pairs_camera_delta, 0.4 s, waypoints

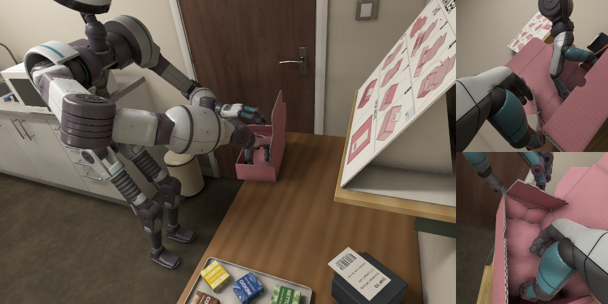R 131 46 1140, 16 80 58, 73 -49 47, 70, tips 21 13 153, 30 103 155, 6 104 154. L 121 -109 1221, 83 54 12, -34 33 88, 72, tips 21 -11 153, 29 -103 155, 6 -104 155. Base. Camera 1576, -16 -80 -58

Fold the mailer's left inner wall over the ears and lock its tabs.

R: position x=+1 y=+13 z=+7 rotation rx=-0.1 ry=-0.1 rz=+0.0 grip=+5 thumb thumb_x=+0 thumb_y=-2 thumb_z=+0 index index_x=+0 index_y=+3 index_z=+0 middle middle_x=+0 middle_y=+2 middle_z=+0 | L: position x=+4 y=+18 z=-5 rotation rx=+13.4 ry=+7.8 rz=+4.2 grip=-1 thumb thumb_x=+0 thumb_y=-1 thumb_z=+0 index index_x=+1 index_y=-1 index_z=+0 middle middle_x=+0 middle_y=+0 middle_z=+0 | base forward=+0 left=+0 turn_left=+0.0
